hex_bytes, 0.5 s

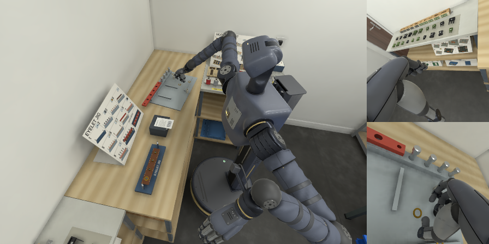R -6 944 1268, 0 100 0, -76 0 65, 19, tips 16 23 107, 17 71 107, 6 43 74, -10 40 66, -21 39 59. L 125 674 141, 0 100 0, 91 0 42, 96, tips 15 12 123, 21 -106 124, 4 -106 125, -13 -107 122, -28 -104 102. Base. Camera 990, 2 76 65, 100 -2 0

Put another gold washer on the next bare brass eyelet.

8047F49E5800800800CD5800800800800800800800800800800800800800800800800800800800800800000800800800800800800800800800800800800800800800800800800
